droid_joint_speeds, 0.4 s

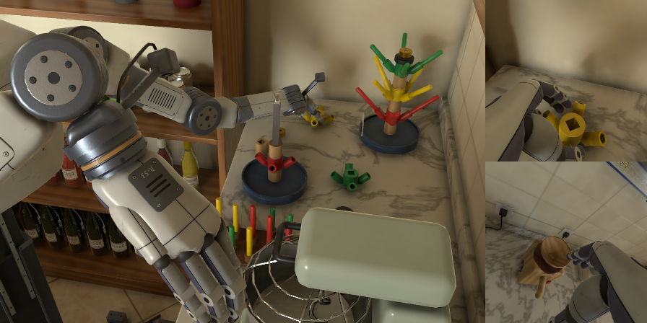R joints 102 22 -63 82 -116 102 -128, 619 -86 555, 0 0 -100, 100 0 0, 96, tips 15 -12 123, 21 106 124, 4 106 125, -13 107 122, -28 104 102. L joints 19 41 69 33 -47 -37 111, 238 929 40, 37 53 -77, 81 -58 0, 59, tips 15 -10 124, 24 -84 126, 6 -84 125, -10 -40 66, -21 -39 59. Torso joints 879. Base. Camera 859 -326 969, -45 63 -63, 82 58 -1

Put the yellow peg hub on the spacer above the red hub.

[0.00, 0.00, 0.00, 0.00, 0.00, 0.00, 0.00, 0.00, 0.000, 0.000, 0.000, 0.000, 0.000, 0.000, 0.000, 0.000, 0.000, 0.000, 0.000, 0.000, 0.000, 0.000, 0.000, 0.03, 0.07, -0.04, -0.16, -0.07, 0.05, 0.12, 0.39, 0.000, 0.000, 0.000, 0.000, 0.000, 0.000, 0.000, 0.000, 0.000, 0.000, 0.000, 0.000, 0.000, 0.000, 0.000, 0.000, 0.000, 0.000, 0.000]
